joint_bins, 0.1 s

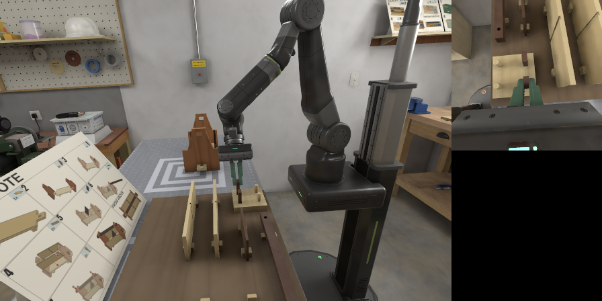R joints -15 27 102 44 51 -104, 430 177 72, -1 56 -83, 100 1 0, 9. Torso joints 533. Base. Camera 479 835 453, -2 -93 -38, -100 4 -5

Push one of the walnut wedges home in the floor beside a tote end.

135 123 127 124 136 128 0 128 128 128 128
